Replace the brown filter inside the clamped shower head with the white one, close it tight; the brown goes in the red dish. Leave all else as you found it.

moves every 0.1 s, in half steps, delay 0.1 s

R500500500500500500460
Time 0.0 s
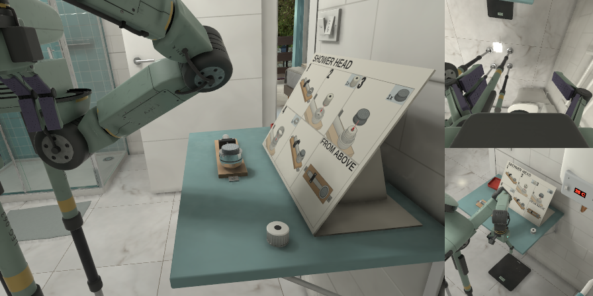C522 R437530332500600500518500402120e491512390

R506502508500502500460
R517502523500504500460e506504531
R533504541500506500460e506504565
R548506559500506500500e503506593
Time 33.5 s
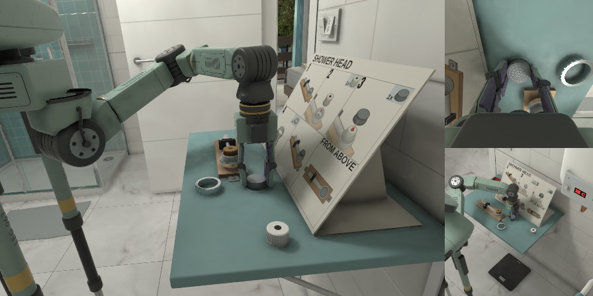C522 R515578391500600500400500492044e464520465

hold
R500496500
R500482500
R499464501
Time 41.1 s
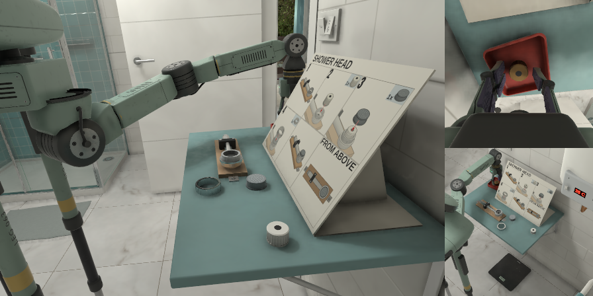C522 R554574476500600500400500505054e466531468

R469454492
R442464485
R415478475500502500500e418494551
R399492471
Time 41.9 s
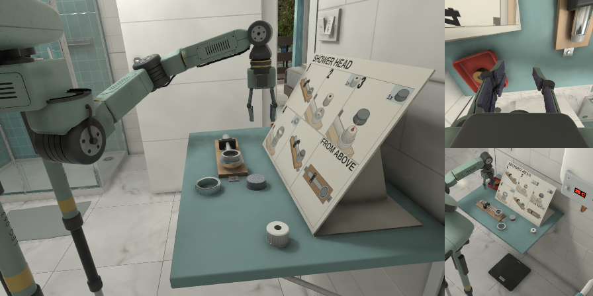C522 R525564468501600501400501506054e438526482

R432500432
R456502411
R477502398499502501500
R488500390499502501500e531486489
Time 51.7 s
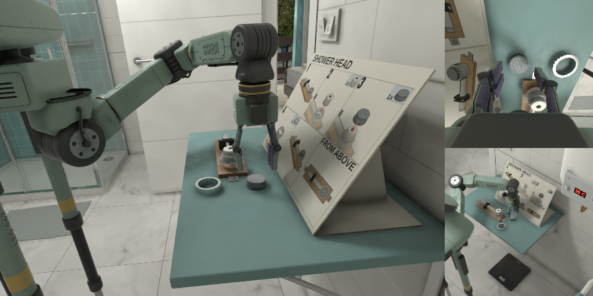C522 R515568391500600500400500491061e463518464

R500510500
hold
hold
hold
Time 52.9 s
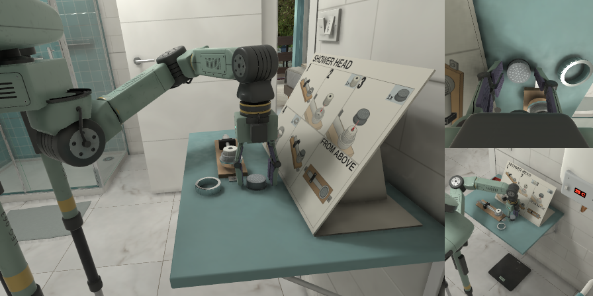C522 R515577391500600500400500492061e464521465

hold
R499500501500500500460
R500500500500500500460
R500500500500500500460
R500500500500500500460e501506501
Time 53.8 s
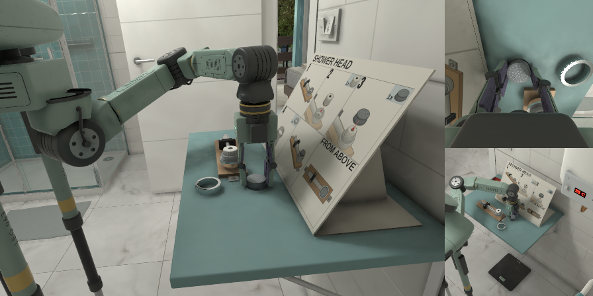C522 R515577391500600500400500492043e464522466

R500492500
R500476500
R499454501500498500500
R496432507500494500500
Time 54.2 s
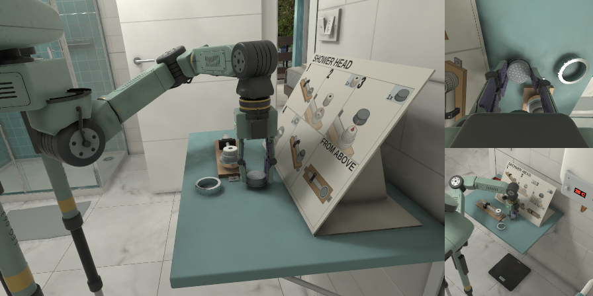C522 R515574391500600500400500492043e464521465

R486422520500492500500
R475426537500492500500
R465446553500492500500e448490530
R455472565501490501500
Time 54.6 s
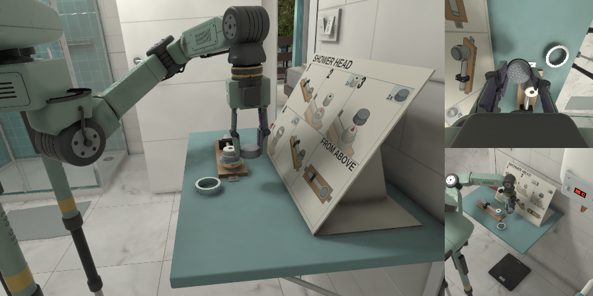C522 R511558397501600500401501486043e458514467

R455496565500490503500
R462506555500492503500
R473512538501494501500
R486518520500496500500
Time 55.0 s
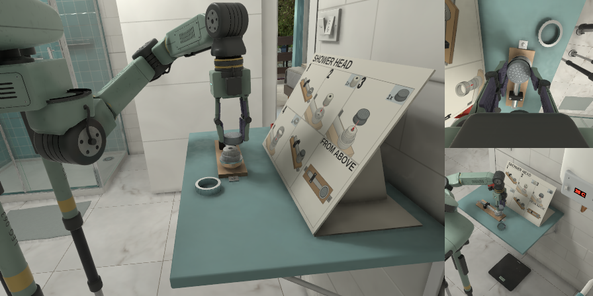C522 R502557410500600500402500479043e445516475

R496516507
R500510503
hold
R500500500
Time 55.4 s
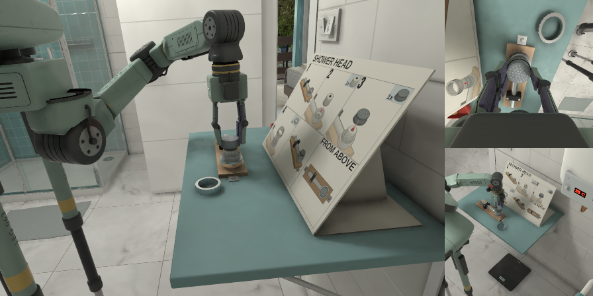C522 R501560412500600500402500478043e442518477

hold
R500504500
R500512500
R499518499
R500518500
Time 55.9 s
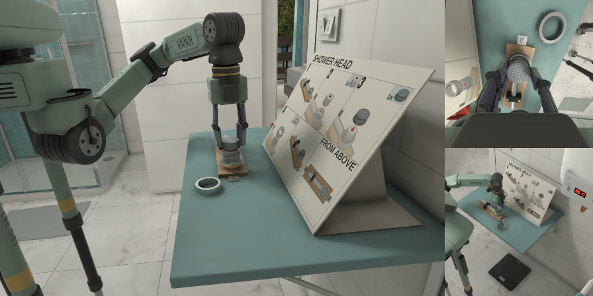C522 R501561412500600500402500478043e442518477

R500516500
R500512500
R500510500
R500508500
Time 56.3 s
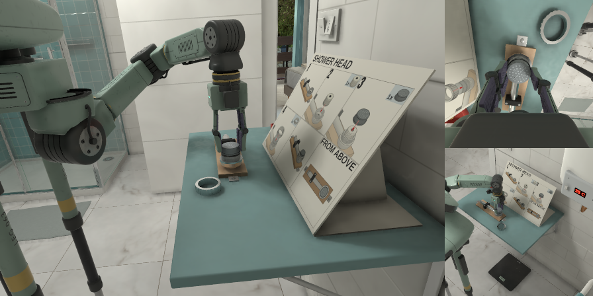C522 R501564412500600500402500478043e442519478

R500506500
hold
hold
R500502500500500500529
hold
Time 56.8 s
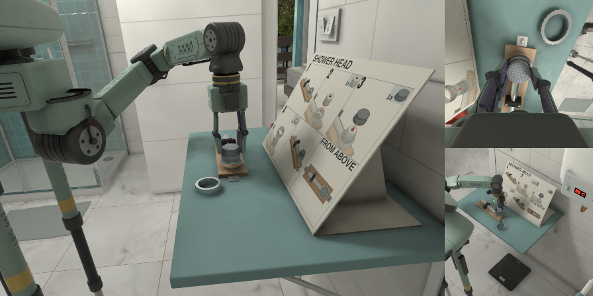C522 R501565412500600500402500478043e442520478

hold
hold
hold
hold
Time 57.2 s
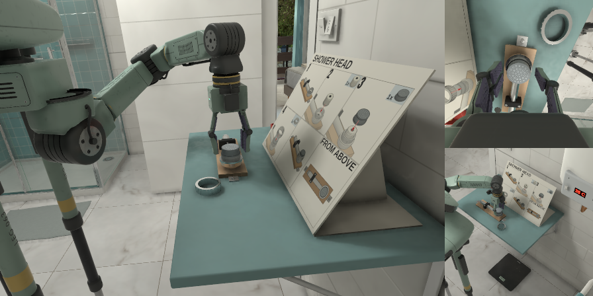C522 R501566412500600500402500478068e442520478

R500490500
R500476500e503496497
R493468490500504500500
R483470472500510500500
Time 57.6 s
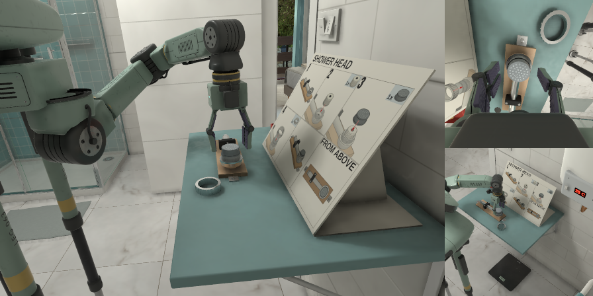C522 R501563412500600500402500478072e442519478

R467478448501518501500
R454492427501522501500
R453508420500526500500
R459524431499528501500
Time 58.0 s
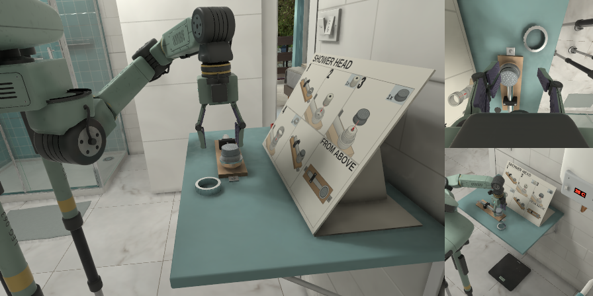C522 R495559401500600501401500490072e445515474

R470534451499528501500e535518490
R483538475499526501500
R493536487497524500500
R497530494499518499500
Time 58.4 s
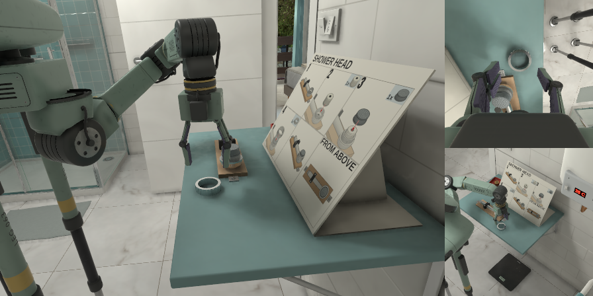C522 R488565390500600501401500510072e452517472

R499522499500512500500
R500514500
R500510500
hold
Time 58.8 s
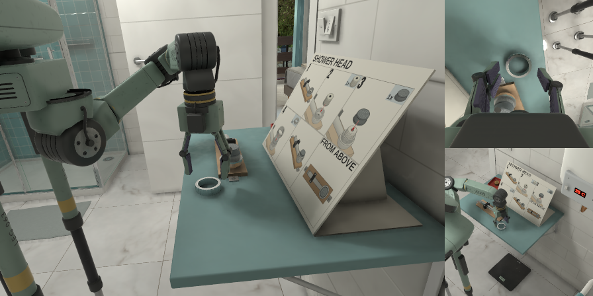C522 R488570389500600500402500520072e454521472

hold
hold
R500512500
R499526501
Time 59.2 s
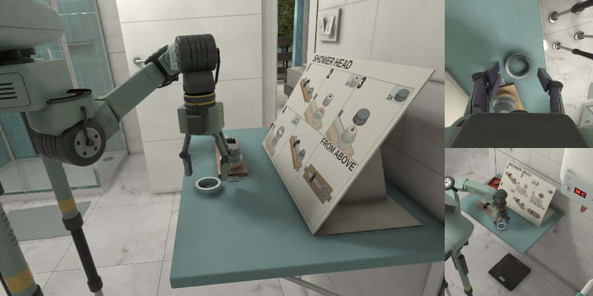C522 R488571389500600500402500520072e454521472

R499530501
R500524500
R500518500
R500514500
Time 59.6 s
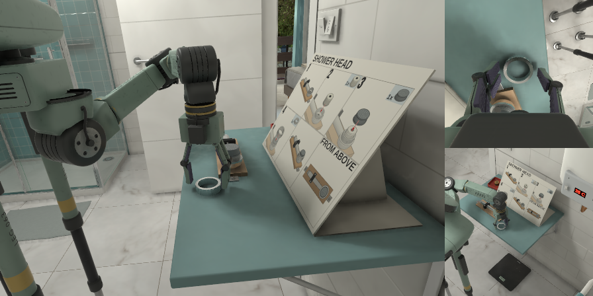C522 R487576390500600500402500520072e454523473

hold
R500502500
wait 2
R500500500500500500460
R500500500500500500460
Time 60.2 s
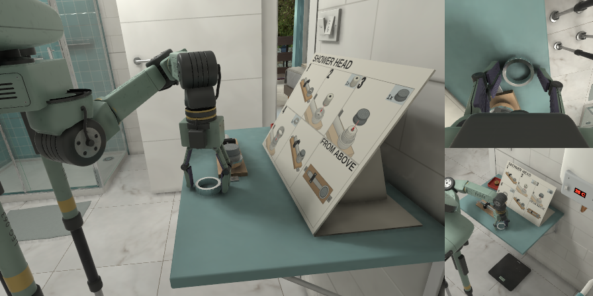C522 R487578390500600500402500520072e454524473

R500500500500500500460
R500500500500500500460
R500500500500500500460
R500500500500500500490
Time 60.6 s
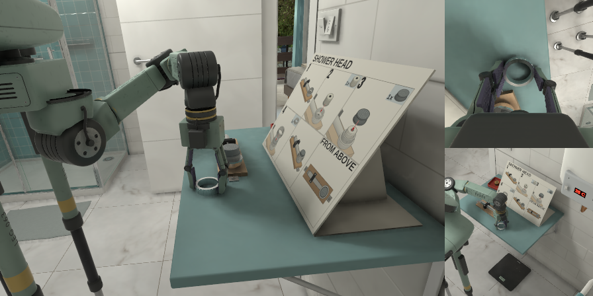C522 R487578390500600500402500520057e454524473

R500500500500500500490
R500500500500500500490
R500492500
R500476500500498500500
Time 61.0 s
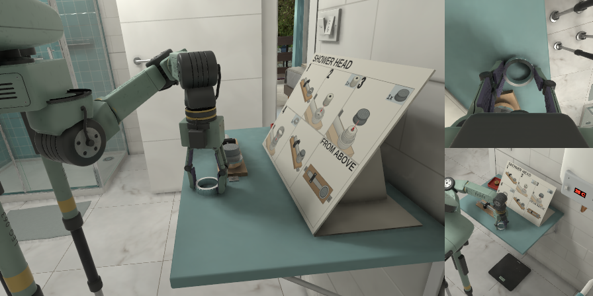C522 R487578390500600500402500520056e454524473

R503452503500492500500e494484497
R506430508500484500500e489472494
R513420521500476500500e477466497
R524422538500472500500e470468502
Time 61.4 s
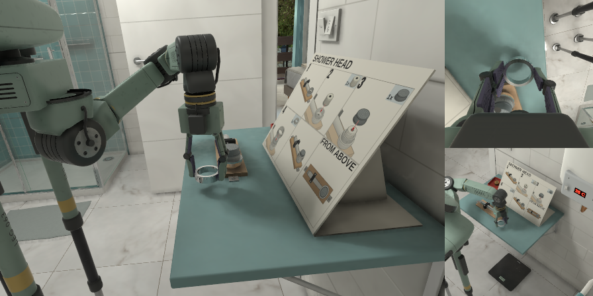C522 R488568390500600500401500514056e452520473

R536442558501470501500
R544470572501470501500
R546494570500472500500
R540506562500474500500
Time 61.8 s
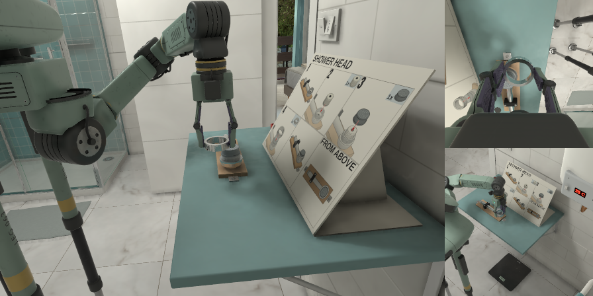C522 R495556402500600500400500492056e446515474

R527512544501480499500
R514518523501488499500
R506516508501494499500
hold
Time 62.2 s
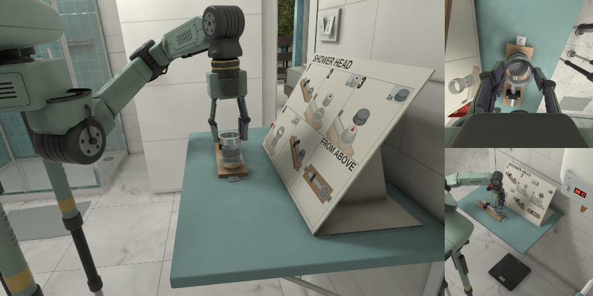C522 R501558411500600500403500477056e442517477

R500502500
hold
hold
R500514500
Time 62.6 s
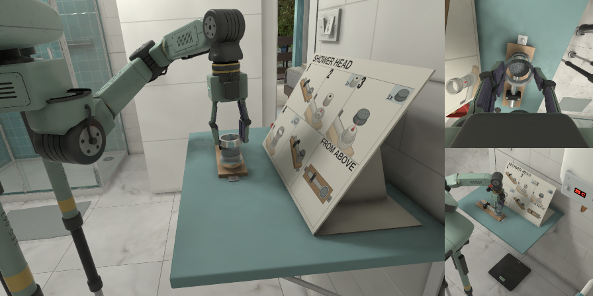C522 R502559412500600500403500476056e442517477

R499528501e503518506
R499532501e504522507
R500528500
R499520499
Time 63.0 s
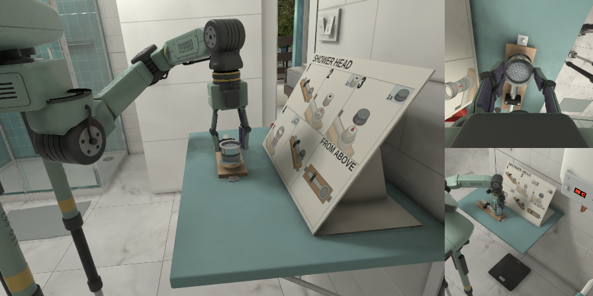C522 R501565412500600500403500476056e442520478

R500514500500506500500
R500508500500546500500
R500504500500588500500
R500504500500608500500e509520503
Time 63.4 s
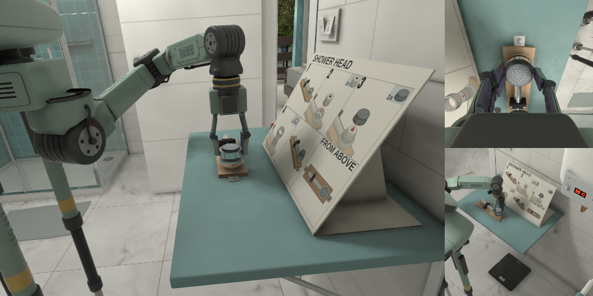C522 R501567412500600500400500499056e443523479

R500504500500612500500e499502501
R500504500500612500500e500502500
R500504500500612500500e497498500
R500502500500614500500e500500500
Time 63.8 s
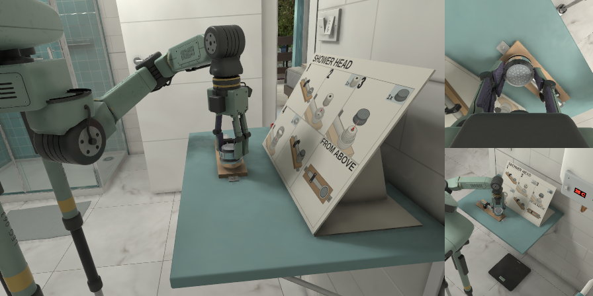C522 R501567412500600500431500573056e444525479

R500502500500614500500e499500501
R500502500500616500500e504508501
R500502500500612500500e501506501
R499502501500612500500e497498500
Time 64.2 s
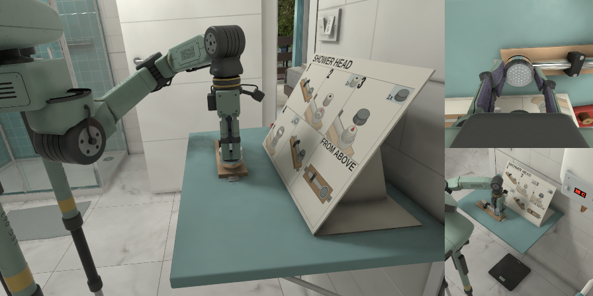C522 R501567412500600500508500600056e444526479

R499502501500614500500e500502500
R499502501500612500500e499498499
R499502501500612500500e500502500
R499502501500612500500e499496499
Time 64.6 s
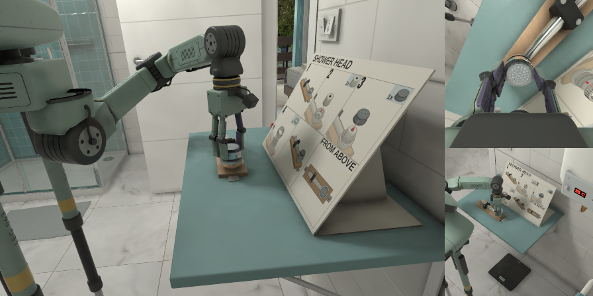C522 R501567412500600500579500561056e444526479

R499502501500614500500e499496499
R499502501500614500500e500502500
R499502501500612500500e499496499
R499502501500610500500e501506501
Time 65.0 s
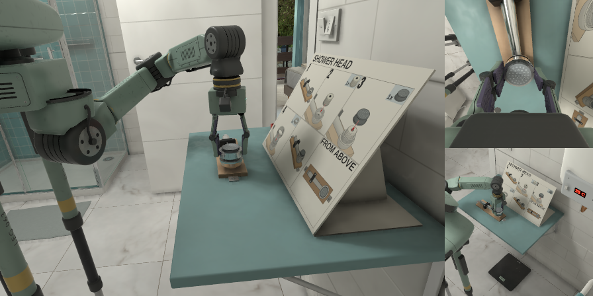C522 R501567412500600500598500482056e444526479

R499502501501614499500e501506501
R499502501501612499500e503506500
R499502501500612500500e497498500
R500502503500614500500e496494499
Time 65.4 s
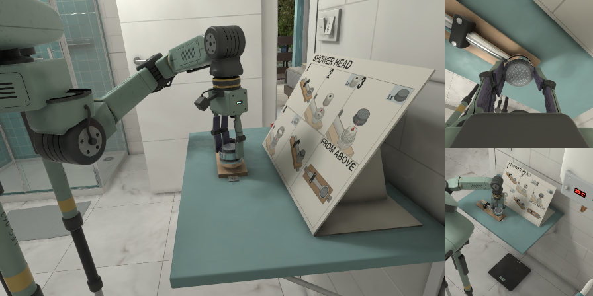C522 R501567411500600500553500415056e445526479

R500502503500606500500e496498501
R500502503500564500500
R500502503500524500500
hold
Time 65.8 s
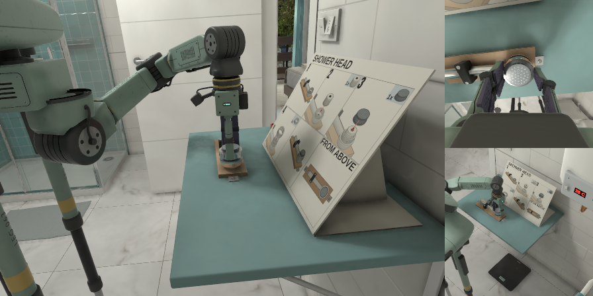C522 R501567412500600500495500400056e444526479

hold
R501502501500494500512
R501502501500484500500
R500502503500462500500
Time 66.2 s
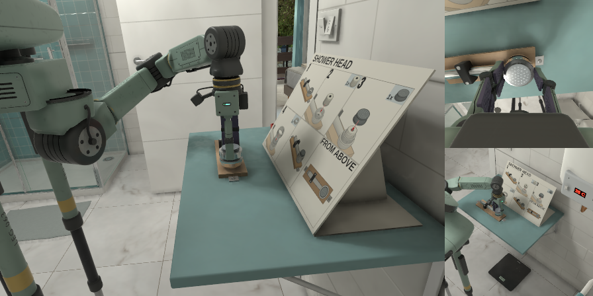C522 R501567412500600500497500400058e445526479

R499500501500438500500
R499498499500414500500
R500498500500396500500
R500500500500388500500e487472493
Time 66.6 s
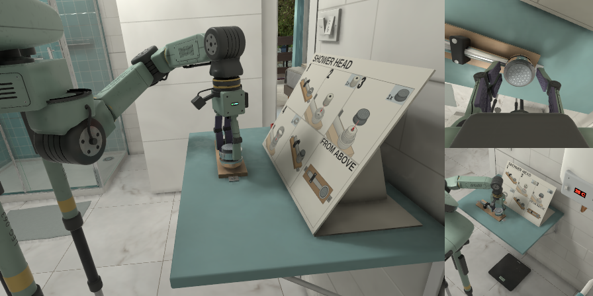C522 R501567412500600500547500412068e442521478

R500500500500388500500e497496500
R500500500500388500500e497498500
R500500500500388500500e500500500
R500500500500390500500e504510504
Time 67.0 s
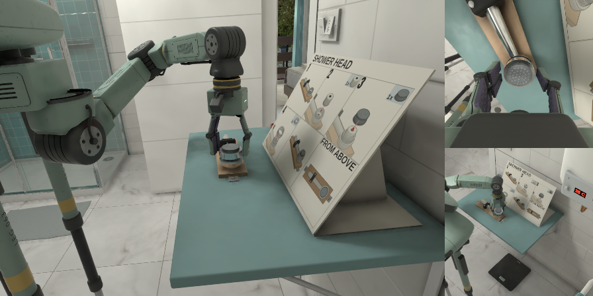C522 R501567412499600500597501476068e440517477

R501500499500388500500e501502501
R500500500501388499500e503504500
R500498500501386499500e497498500
R500500500500388500500e497498500
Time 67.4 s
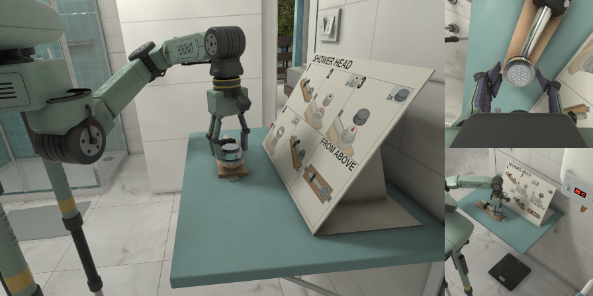C522 R501567412500600500583500556068e441518477

R500500500500390500500e499500501
R500500500500390500500e497496500
R500500500500388500500e499500501
R500500500500388500500e497496500
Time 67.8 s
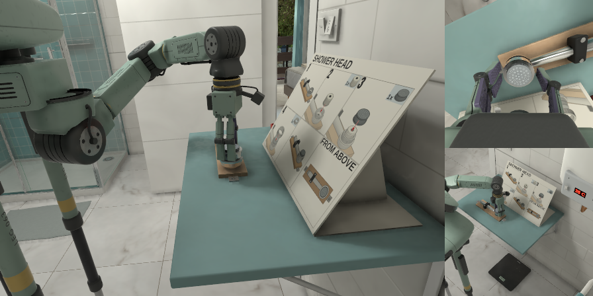C522 R501567412500600500515500599068e440517477

R500500500500390500500e500500500
R500500500500388500500e503510503
R500500500500388500500e501504501
R500500500500388500500e500498500
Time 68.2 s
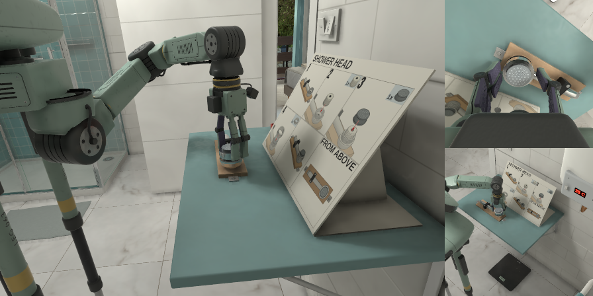C522 R501567412500600500437500578068e440517477

R500498500500388500500e500498500
R500500500500386500500e497494497
R500500500500394500500
R500500500500434500500
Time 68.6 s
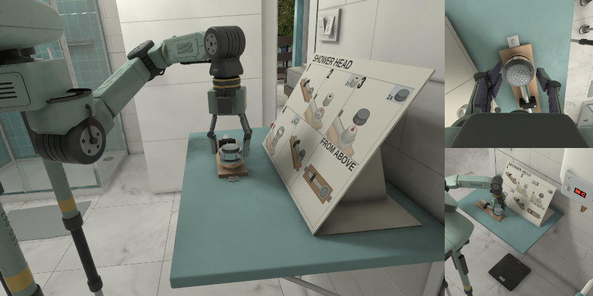C522 R501567412500600500400500506068e440516477

hold
hold
hold
R500498500500506500460
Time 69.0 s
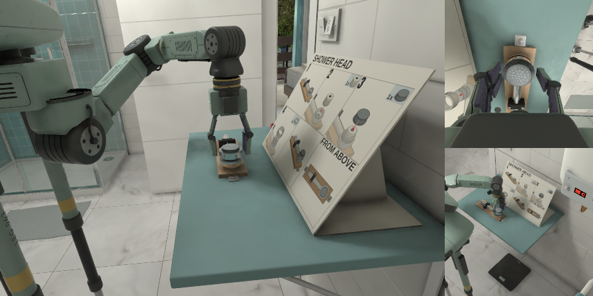C522 R501567412500600500401500486068e438513476

R500500500500516500460
R500500500500538500460e513524507
R500500500500562500460
R500500500500586500490
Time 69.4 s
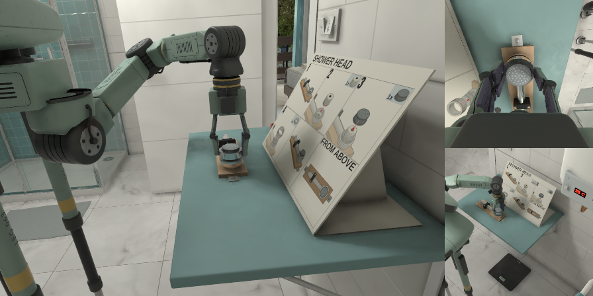C522 R501567412500600500400500506057e439515477

R499500499500604500490
R499500499500610500490
R499500499500612500500e513526504
R499502499500614500500e500502500
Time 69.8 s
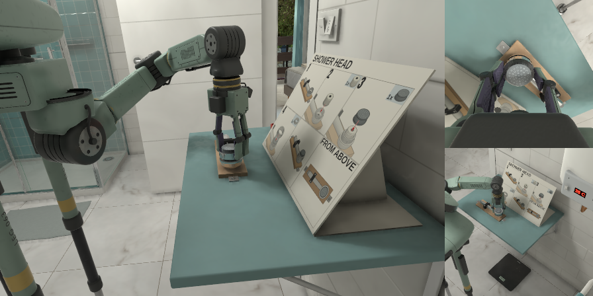C522 R502567412500600500432500573056e444524479

R497502500500612500500e500502500
R497502500500612500500e500502500
R497502500501614501500e504508501
R497502500501614501500e500498500
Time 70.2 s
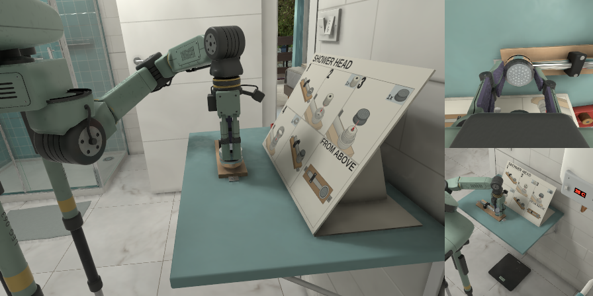C522 R502567412501600500508500600056e444526479

R499502501501614501500e500498500
R499502501501612501500e499496499
R499502501501612501500e497496500
R499502501501610501500e500498500
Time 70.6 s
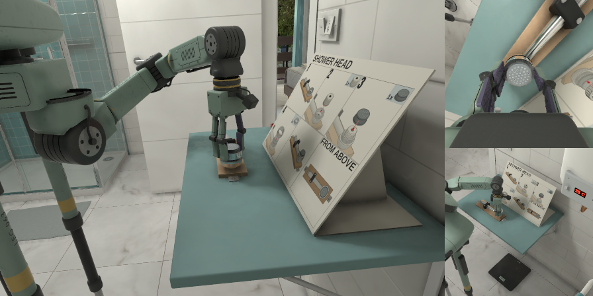C522 R502567411500600500579500561056e444526479

R499502501501612501500e497494500
R499502501500610500500e497498500
R500502503500614500500e497498500
R500502503501614499500e503506500
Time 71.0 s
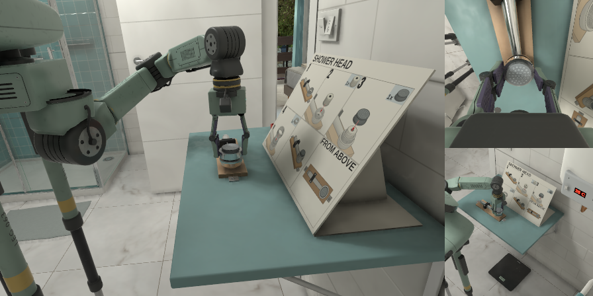C522 R501567411500600499598500482056e444526479

R500502503501612499500e501504501
R500502503500610500500e497496500
R500502503500612500500e500500500
R500502503500614500500e497496500
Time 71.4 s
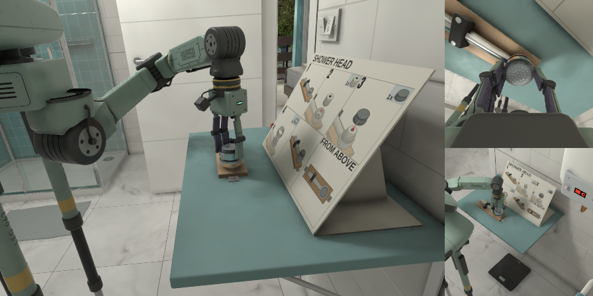C522 R501568411500600500552500415056e444526479

R501502501500604500500e501504501
R501502501500564500500
hold
hold
